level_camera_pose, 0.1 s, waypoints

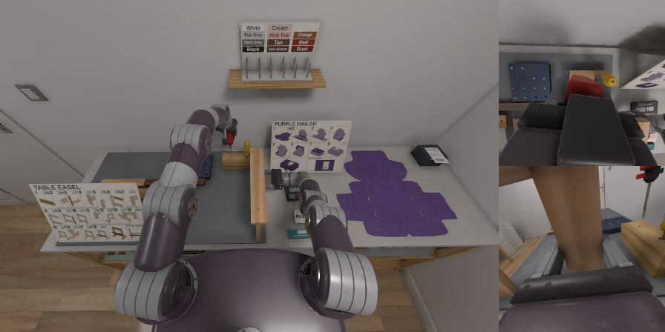R 39 798 513, -100 1 -2, -2 0 100, 70. L -97 654 700, 6 88 48, 99 1 -15, 46. Base. Head -1 53. Camera 921, 0 80 60, 100 0 0
R510699378400501498498500600070 L476664425506588548599501485046 B500500500 E500500

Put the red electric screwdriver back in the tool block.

R510699378400500499499500600059 L476663425507588547599501485036 E502499
